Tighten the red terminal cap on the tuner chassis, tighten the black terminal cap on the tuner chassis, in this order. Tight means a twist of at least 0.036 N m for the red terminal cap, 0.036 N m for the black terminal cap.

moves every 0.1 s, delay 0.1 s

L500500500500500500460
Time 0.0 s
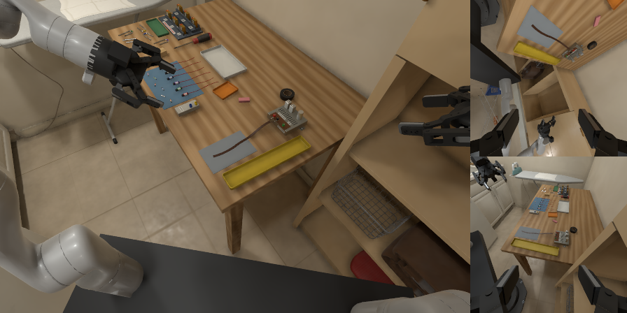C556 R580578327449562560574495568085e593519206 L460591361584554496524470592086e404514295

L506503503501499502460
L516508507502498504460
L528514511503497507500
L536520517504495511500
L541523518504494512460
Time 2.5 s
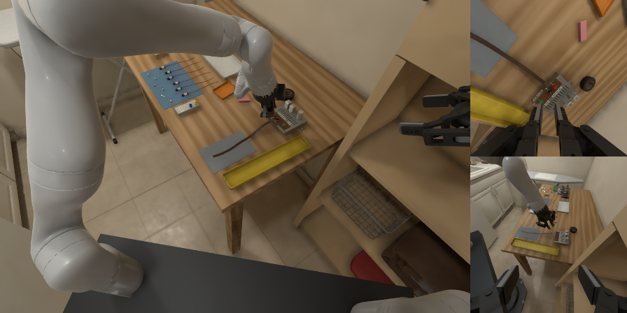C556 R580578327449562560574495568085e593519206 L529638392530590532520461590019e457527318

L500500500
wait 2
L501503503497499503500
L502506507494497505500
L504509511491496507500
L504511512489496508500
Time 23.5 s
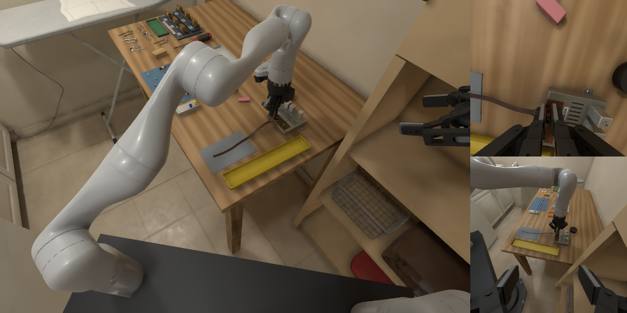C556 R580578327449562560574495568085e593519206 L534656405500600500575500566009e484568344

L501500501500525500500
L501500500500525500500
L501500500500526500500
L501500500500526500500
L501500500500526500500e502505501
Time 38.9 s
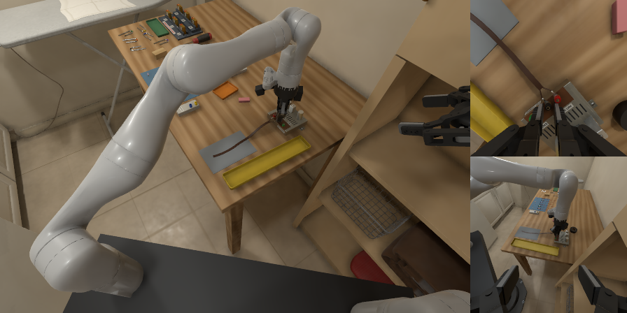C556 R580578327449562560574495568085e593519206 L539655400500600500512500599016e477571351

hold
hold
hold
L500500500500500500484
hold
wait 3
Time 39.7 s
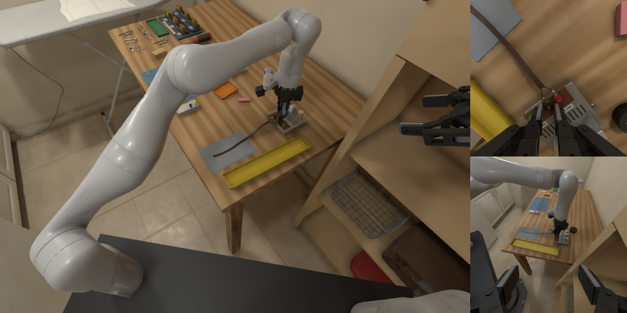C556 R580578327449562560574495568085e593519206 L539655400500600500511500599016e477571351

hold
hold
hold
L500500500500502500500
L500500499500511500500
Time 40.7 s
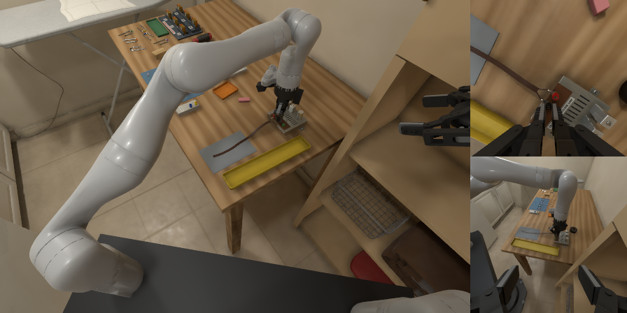C556 R580578327449562560574495568085e593519206 L539655399500600500546500589009e476571352

L499500499499525500500
L499500499500525500500
L499500499500526500500
L499500499500526500500
L499500499500525500500
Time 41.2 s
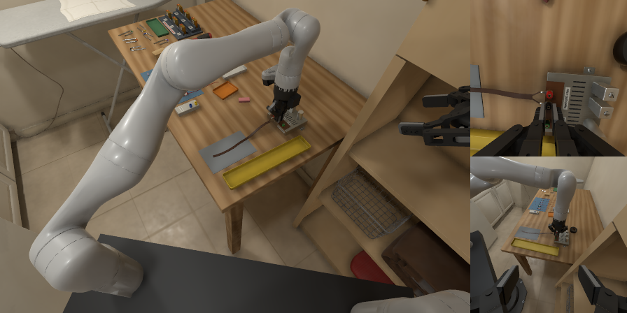C556 R580578327449562560574495568085e593519206 L538655398500600500583500556009e474570353

L499500500500525500500
L499500500500526501500
L499500500500526501500
L499500500500525500500
L499500500500525500500
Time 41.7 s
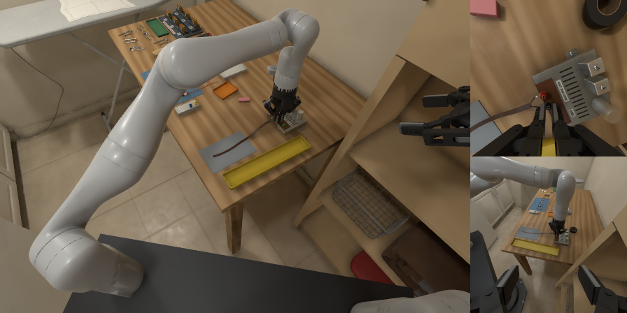C556 R580578327449562560574495568085e593519206 L537655398500600500600500509009e473570354

L499500500500526500500
L499500500500524500500
L499500500500514500500
L500500500500505500500
hold
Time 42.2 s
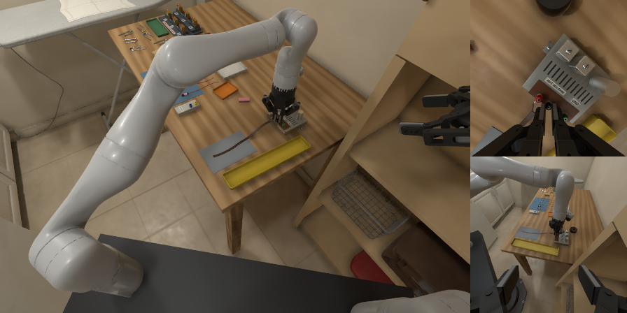C556 R580578327449562560574495568085e593519206 L537655398500600500595500468009e471570355

hold
L500500500500500500510
L500500500500500500507
hold
hold
L500500500500498500500
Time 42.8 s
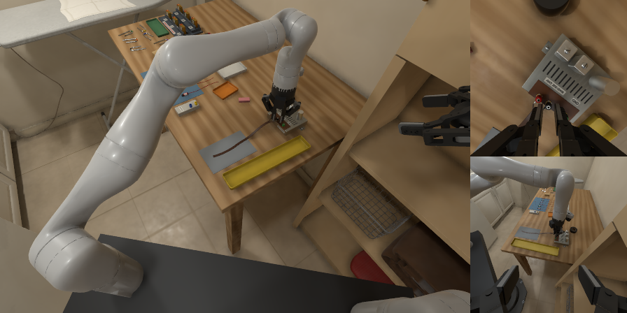C556 R580578327449562560574495568085e593519206 L537655398500600500594500467016e471570355

L501500500500489500500
L501500500500479500500
L502500500500474500500
L501500500500474500500
L501500500500474500500e502503500
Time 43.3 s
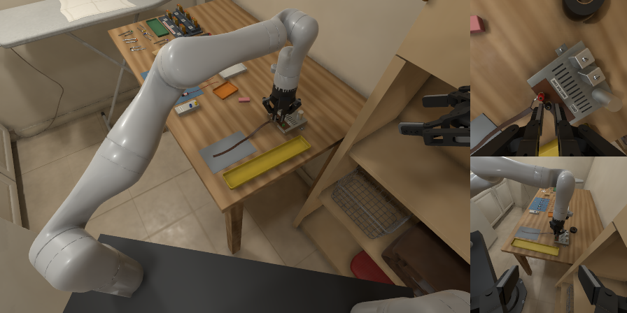C556 R580578327449562560574495568085e593519206 L537656398500600500600500498016e472570354

L501500500500474500500
L501500500500474500500
L501500500500475500500
L502499501500475500500
L501500501500475500500
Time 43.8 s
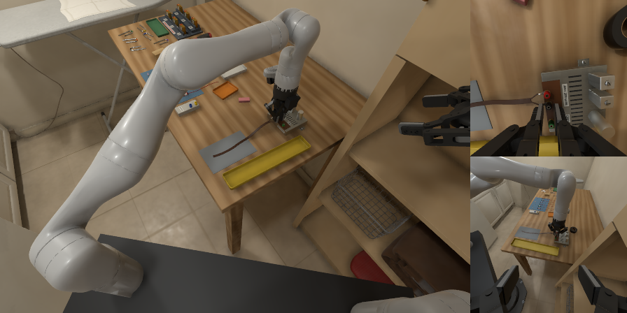C556 R580578327449562560574495568085e593519206 L538655398500600500589500546016e473571353

L501501500500474500500
L501501501500474500500
L501499501500475500500
L500500501500475500500
L501501501500474500500
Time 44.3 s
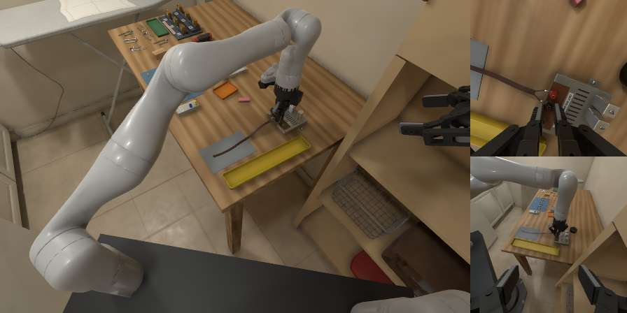C556 R580578327449562560574495568085e593519206 L538655399499600500556500583016e476571352

L501500501500474499500
L501500501500475500500
L500500502500476500500
L501500500500486500500
L499500501
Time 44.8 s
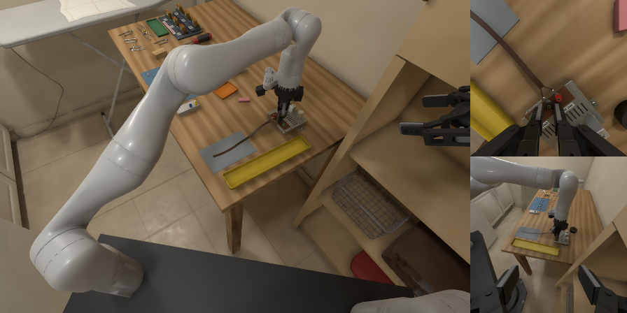C556 R579578327449562560574495568085e593519205 L539656399500600500512500599016e477571351

hold
L500500500500500500500
hold
L500500500500500500484
hold
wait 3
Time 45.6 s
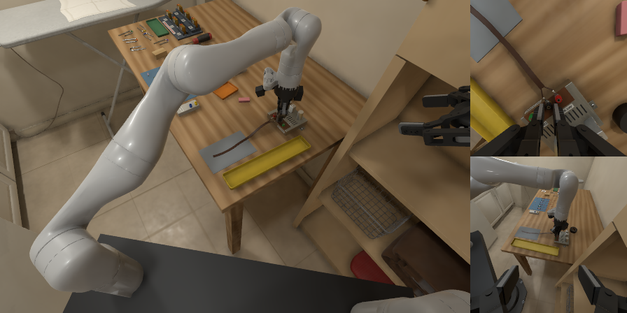C556 R580578327449562560574495568085e593519206 L539655400500600500511500599010e477571351

hold
L500500500500502500500
L500500499500511500500
L500500499500521500500
L500500499500525500500
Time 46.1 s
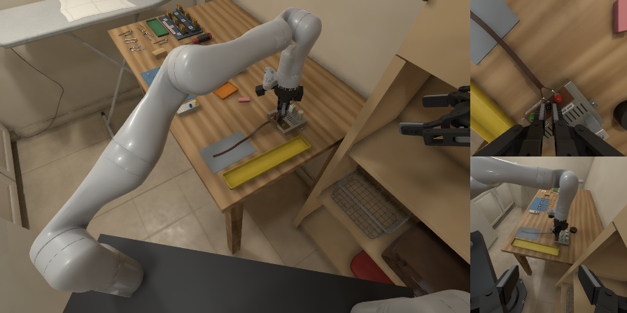C556 R580578327449562560574495568085e593519206 L539655399500600500518500598009e477571351

L499500499500526500500
L499500499500526500500
L499500499500525500500
L499500499499525500500
L499500499499526500500
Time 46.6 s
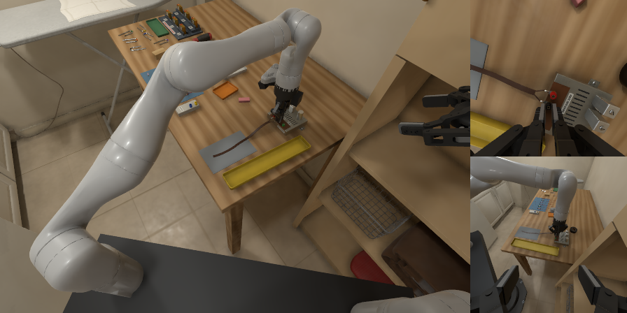C556 R580578327449562560574495568085e593519206 L538655399500600501563500578009e475570352

L499500499500526500500
L499500499500525500500
L499500500500525500500
L499500500500526500500
L499500500500526500500
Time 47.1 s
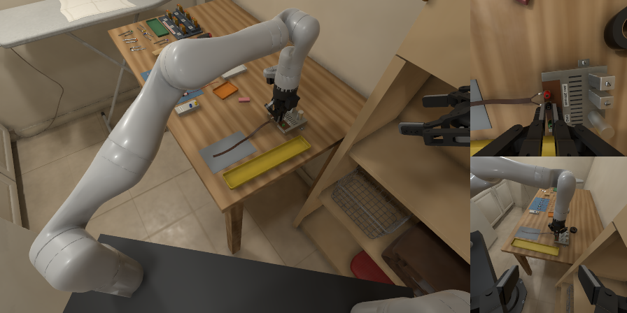C556 R580578327449562560574495568085e593519206 L538656398500600500592500538009e474570353

L499500500500526500500e497505505
L499500500500525500500
L499500500500525500500
L499500500500526501500
L499500500500525501500
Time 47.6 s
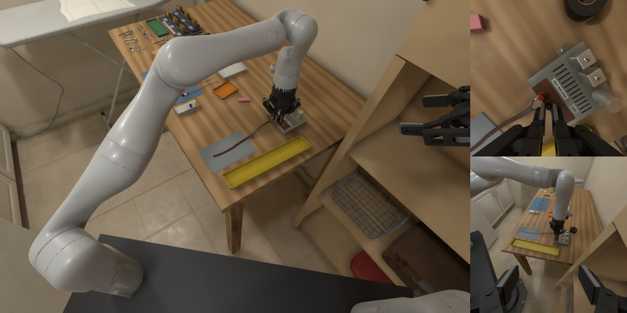C556 R580578327449562560574495568085e593519206 L537656398501600500600499490009e471571355

L499500499500515500500
hold
hold
L500500500499500500513
hold
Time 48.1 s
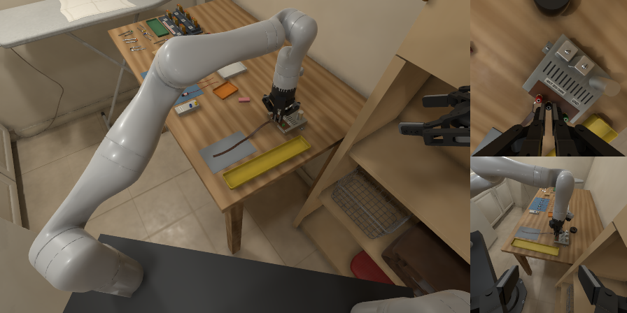C556 R580578327449562560574495568085e593519206 L537656398500600500594500467009e471571355

hold
hold
hold
hold
L500499500
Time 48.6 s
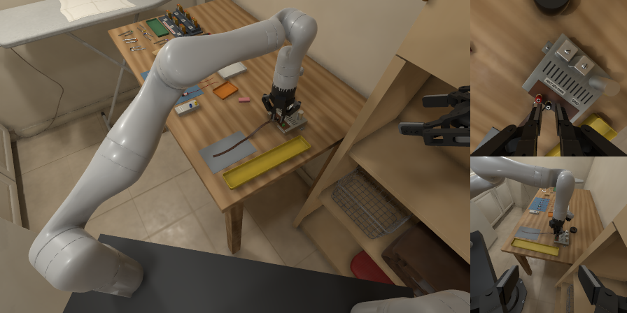C556 R580578327449562560574495568085e593519206 L537655398500600500594499467022e471572356

L500494500
L500487499501500500500
L498478497503500498500
L496473495505500496500
L493472495507500494500
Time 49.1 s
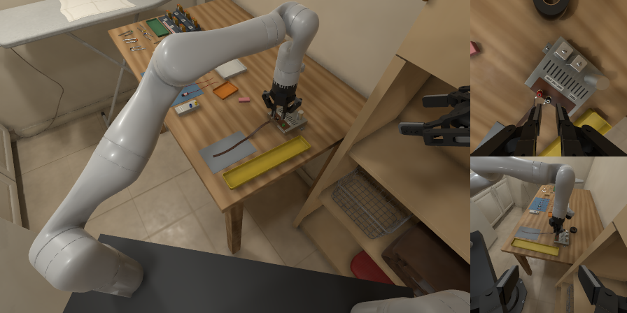C556 R580578327449562560574495568085e593519206 L537650397501600501594499467022e469567354

L492475492508500492500
L491477490508500491500
L491477490509500491500
L490478489510500490500e459464480
L490480489510500490500e461469480
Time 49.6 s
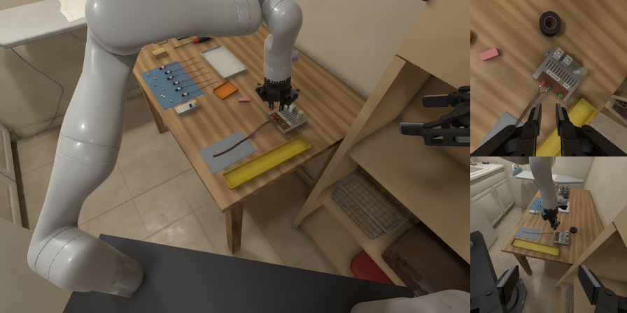C556 R580578327449562560573495568085e593519206 L532637393516597517594491467022e450545347

L490484491509500491500
L494490493506501494500
L497494496503500497500
L499498499501500498500
hold
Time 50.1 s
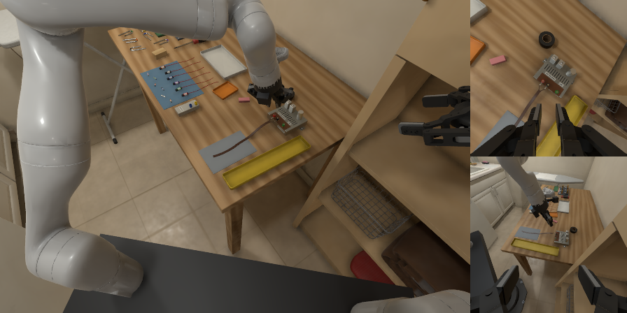C556 R580578327449562560573495568085e593519206 L529629389528591530592483465022e436533337

hold
hold
L500500500
hold
hold
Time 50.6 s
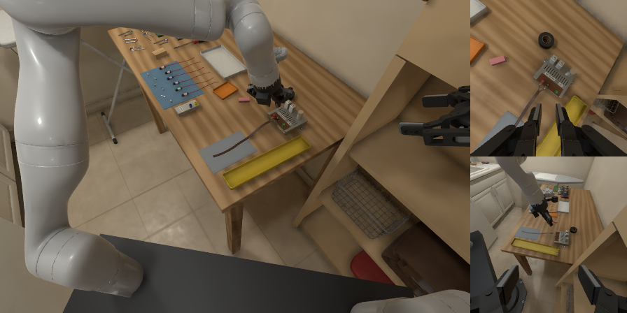C556 R580578327449562560574495568085e593519206 L528629389529591531592482464022e435532337

hold
hold
hold
hold
hold
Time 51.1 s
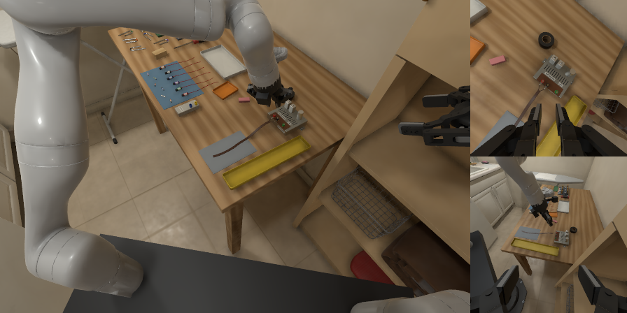C556 R580578327449562560574495568085e593519206 L528629389529591530592482464022e435532337

done
